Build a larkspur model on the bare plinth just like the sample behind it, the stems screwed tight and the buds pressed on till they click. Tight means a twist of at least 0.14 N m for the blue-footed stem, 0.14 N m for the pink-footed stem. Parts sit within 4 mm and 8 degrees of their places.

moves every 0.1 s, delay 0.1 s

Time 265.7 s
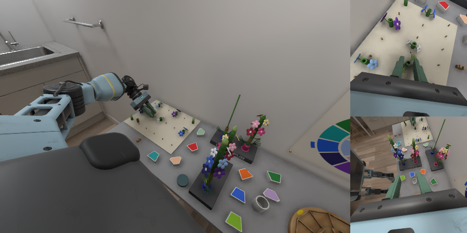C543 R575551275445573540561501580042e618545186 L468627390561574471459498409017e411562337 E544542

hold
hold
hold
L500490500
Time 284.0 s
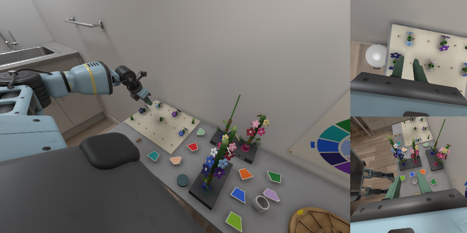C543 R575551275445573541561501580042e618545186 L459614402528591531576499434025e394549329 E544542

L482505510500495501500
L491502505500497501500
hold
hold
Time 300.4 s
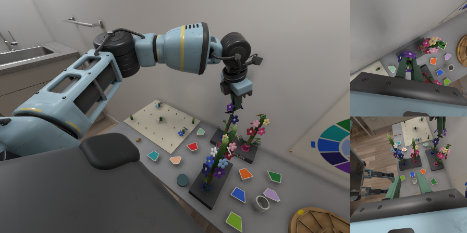C543 R575550275445573540561501580042e618545186 L557582349534594507519500402013e461530343 E544542

L500513500
L500507500
hold
hold
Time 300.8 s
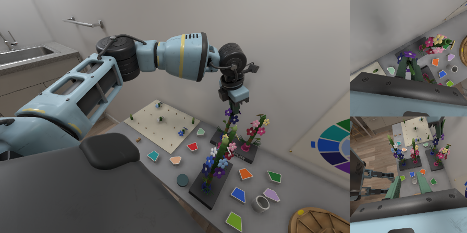C543 R575550275445573540561501580042e618545186 L557586349535594507520500402013e461532344 E544542

hold
L500500500500500500523
hold
hold
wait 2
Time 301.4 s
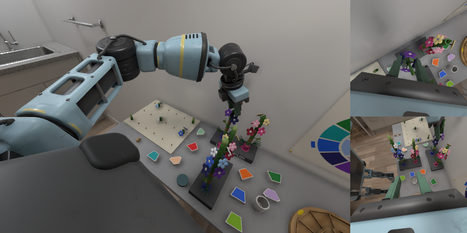C543 R575550275445573540561501580042e618545186 L557586349535594507520500402036e461532344 E544542

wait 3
L497492500
L493484499500499500489
L487479499500498500500
L481484501499495500500
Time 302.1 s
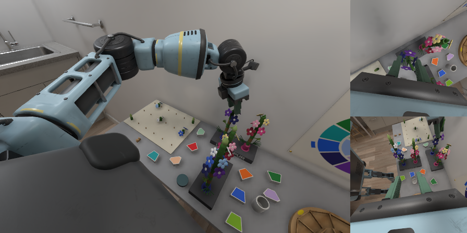C543 R575550275445573540561501580042e618545186 L555581349534594507520500402026e458529344 E544542

L473503506499490500500
L466525510500485501500
L462536511500482501500
L461536511500482500500e468511502
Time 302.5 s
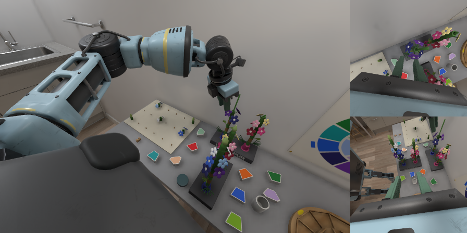C543 R575550275445573541561501580042e618545186 L542585352532594513537500407025e446532345 E544542

L462535511500482500500e469509500
L462536511500482500500
L462536511500482500500
L462536511500483500500
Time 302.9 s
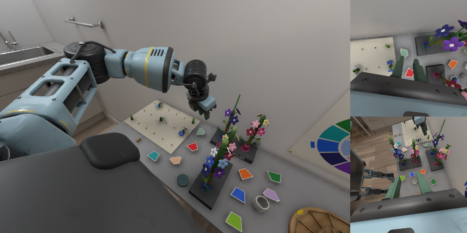C542 R575551275445573541561501580042e618546186 L526601357528594522561500421025e433538345 E544542

L466531510500484500500
L471527508500486501500
L479519505500490501500
L486513504500494500500
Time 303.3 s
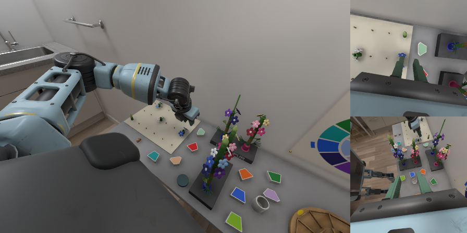C543 R575551275445573541561501580042e618545186 L513613360522594527576501435025e426542344 E544542

L493506502
L498502501500499500500
hold
hold
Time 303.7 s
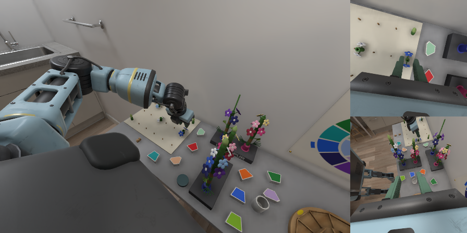C543 R575551275445573541561501580042e618545186 L509616361521594528579500439025e423544343 E544542

L500508500
L500516500
L501520500
L501518500e505504501
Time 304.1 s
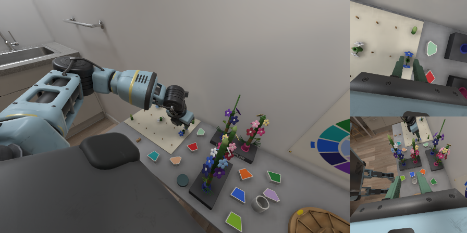C542 R575551275445573541561501580042e618545186 L509620361521594528580501439025e424545344 E544542

L500516500e505502501
L500513500
hold
L500502500
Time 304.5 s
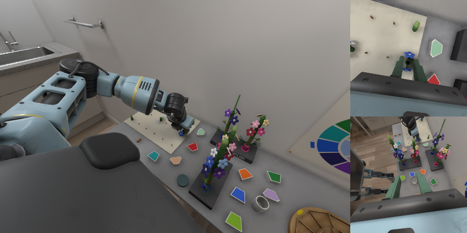C543 R575551275445573540561501580042e618545186 L509628361521594528579501439025e426547344 E544542

hold
hold
L500500499500500500475
hold
hold
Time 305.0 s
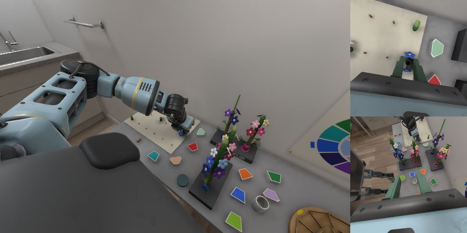C543 R575551275445573540561501580042e618545186 L509628361521594528579501439014e426547344 E544542

hold
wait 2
L500490500
L500478500
L503468499500499500500
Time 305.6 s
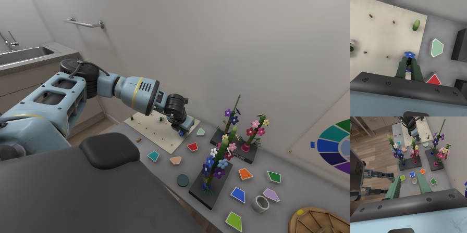C543 R575551275445573540561501580042e618545186 L509625361521594528580501439013e425546344 E544542

L507463498500497500500
L515459495499492501500e515483503
L524458491499487501500e527481505
L528457489500484501500e535479504
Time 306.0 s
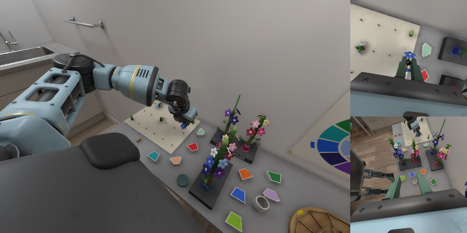C543 R575551275445573540561501580042e618546186 L514608360518594529584500446013e430539345 E544542

L529456489500483500500
L529456489500484500500
L528460488500484500500
L529456489501484500500e539476494
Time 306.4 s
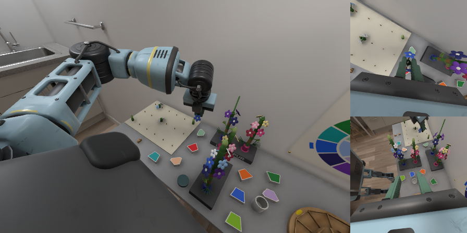C542 R575553276445573540561501580042e618546186 L527591355510594533595501469013e447532346 E544542

L529456489501484500500e541474491
L529456488500484500500e542476488
L529456488500484500500e541476485
L525462489500485500500
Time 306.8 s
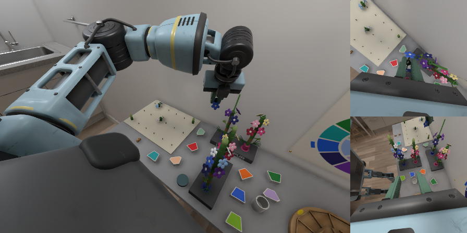C543 R575551275445573541561501580042e618545186 L539570350502594535600501493013e464520340 E544542

L522467491500487500500
L516476494500491500500
L510485496501495500500
L504493498
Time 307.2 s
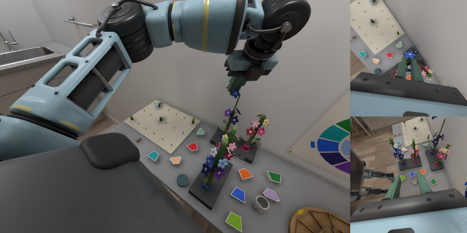C542 R575551275445573540561501580042e618545186 L548557347495594535600502510013e474514335 E544542

L501498499500499500500
hold
hold
hold
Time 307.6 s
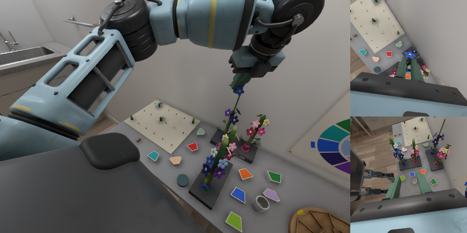C543 R575551275445573540561501580042e618545186 L548556346494593535599502511013e475514334 E544542

hold
L500501501
hold
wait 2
L508502504500501500500
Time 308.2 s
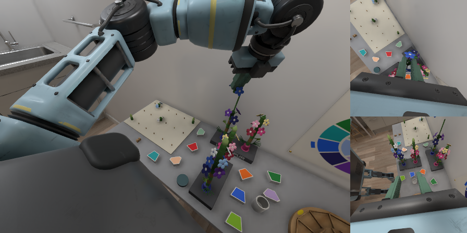C543 R575551275445573540561501580042e618545186 L548557346494593535599502511013e475514335 E544542

L515504509
L517507510500501500500
L515507509
L509509506500501499500
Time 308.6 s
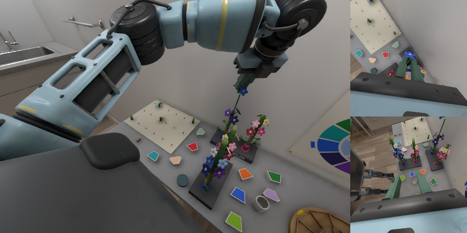C543 R575551275445573540561501580042e618545186 L555559350495594535599502510013e481516333 E544542

L504511502
L501513501
L500516500
L500523500
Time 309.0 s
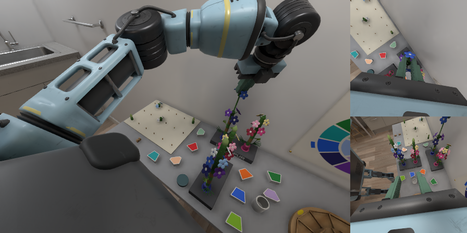C543 R575551275445573541561501580042e618545186 L556565351496594535600501509013e481519334 E544542

L500529500
L500530500
L500528500
L500520500
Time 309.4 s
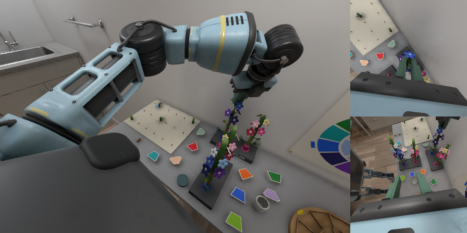C543 R575551275445573540561501580042e618545186 L556577351496594535600501509013e481525336 E544542

L500513500
hold
L500502500
hold
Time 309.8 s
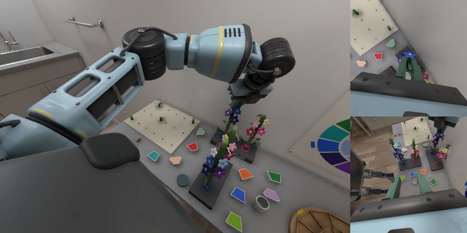C543 R575551275445573540561501580042e618545186 L556581351496594535600501509013e481527336 E544542

hold
L500500500500500500520
hold
hold
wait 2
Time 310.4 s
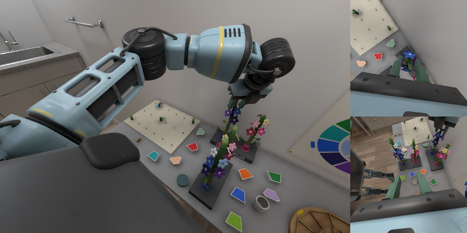C543 R575551275445573540561501580042e618545186 L556581351496594535600501509033e481527336 E544542

hold
L500492497
L501483494
L501473491e503482494
L501466490e502480493
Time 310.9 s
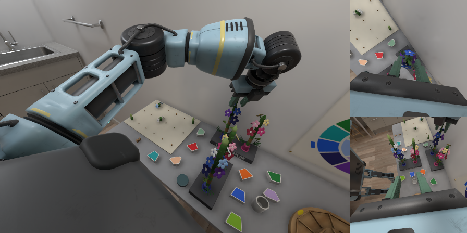C543 R575551275445573540561501580042e618545186 L556574348496594535600501509033e481523335 E544542

L501459493e502480492
L498458499500501500492
L487471511500503500500
L475490522500506500500
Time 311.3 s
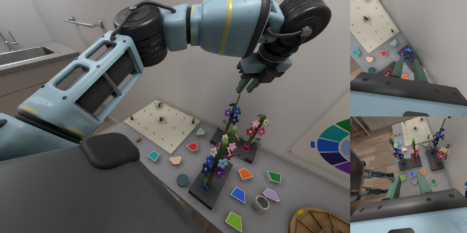C542 R575551275445573541561501580042e618545187 L554558349497594535600501507025e479515333 E544542

L467511529500507501500
L465522530500508500500
L466527530500508500500
L466527530500508500500
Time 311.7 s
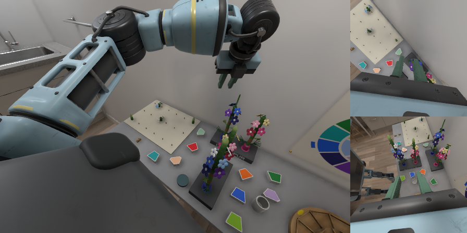C543 R575551275445573541561501580042e618545186 L540565361501594535600501496025e462521341 E544542

L465528530500509500500
L465528530500509500500e460515508
L465527530500508500500e463513505
L465527530500508500500
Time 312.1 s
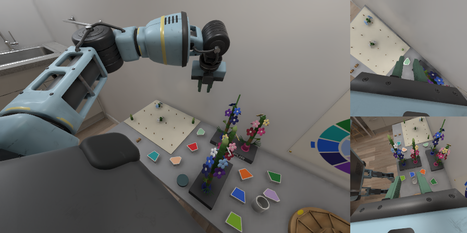C543 R575551275445573541561501580042e618545186 L525577374505594535598501483025e445528345 E544542

L465528529500508500500
L465527530500508500500
L465527530500508500500
L465527530500508500500
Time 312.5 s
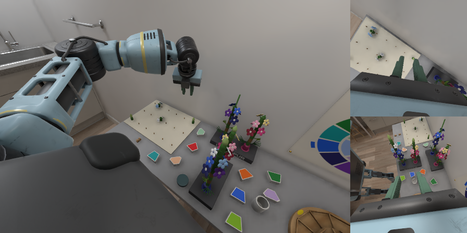C543 R575551275445573541561501580042e618545186 L509590387510594533596501471025e430535345 E544542

L466527530500508500500
L466527530500508500500e477510495
L465527530500509500500e482508496
L465526530501509500500
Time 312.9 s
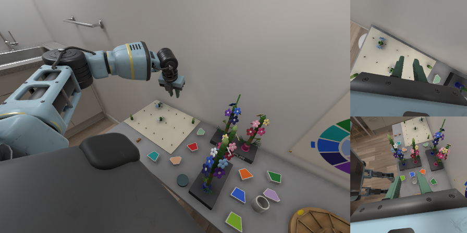C543 R575551275445573540561501580042e618545186 L494601400514594531591501458025e421540343 E544542

L465526529501508500500
L466527528500508500500
L469524527500507500500
L474521523500506500500
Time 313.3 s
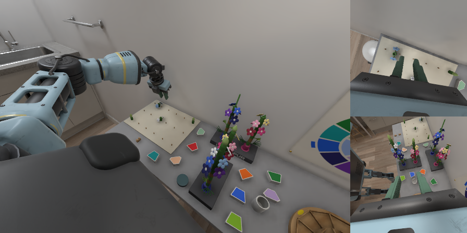C543 R575550275445573541561501580042e618545186 L479612412517594529585500448025e417545342 E544542

L481515516500505500500
L488509510501503500500
L494504505
hold
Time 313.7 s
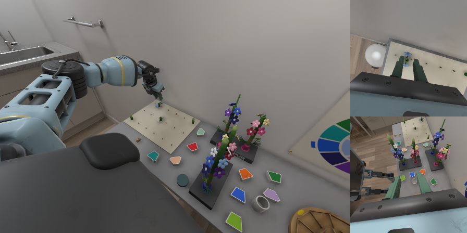C543 R575550275445573541561501580042e618545186 L473617417519594529583501444025e417547342 E544542

L500500501500500500500
hold
hold
L500508499
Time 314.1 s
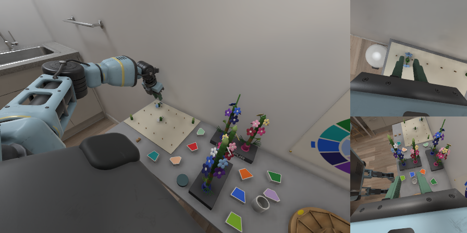C543 R575550275445573540561501580042e618545186 L473617417519594529583500444025e417547342 E544542

L501517500500501500500
L500520500
L500518500
L500516500
